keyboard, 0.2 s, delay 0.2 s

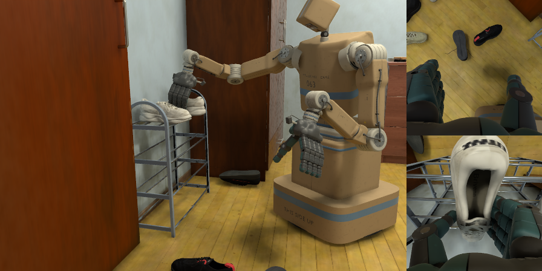R -134 270 2043, -25 96 9, -30 1 -95, 70, tips 0 -52 180, 43 44 184, 14 44 184, -14 44 184, -43 44 184. L 349 427 1367, -37 91 -21, -49 0 87, 156, tips 0 97 180, 43 -93 183, 14 -93 183, -14 -93 183, -43 -93 183. Camera 894, 0 22 98, 100 2 0

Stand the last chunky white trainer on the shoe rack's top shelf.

R> x3 thumb 0 -22 3 index 0 11 2 middle 0 10 2 ring 0 10 2 little 0 10 2
